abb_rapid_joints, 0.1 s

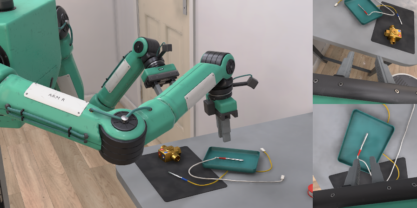R joints 73 9 -71 78 -115 97 36, 655 34 92, 10 4 -99, 46 -89 1, 21. L joints 5 14 13 135 56 -100 153, 475 234 107, 50 -58 -64, -75 -66 1, 45. Torso joints 586. Camera 744 -1282 730, -19 90 -38, 98 19 -3
T_ROB_R: MoveAbsJ [72.7,9.0,-70.9,77.6,-114.9,96.5,35.6], vmax, fine, tool0;
T_ROB_R: g_MoveTo 20.8;
T_ROB_L: MoveAbsJ [5.0,14.4,13.5,135.3,55.9,-100.3,152.9], vmax, fine, tool0;
T_ROB_L: g_MoveTo 44.5;
Set_torso [586.3];

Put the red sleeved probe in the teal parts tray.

T_ROB_R: MoveAbsJ [76.2,8.9,-68.5,78.9,-112.1,100.8,36.6], vmax, fine, tool0;
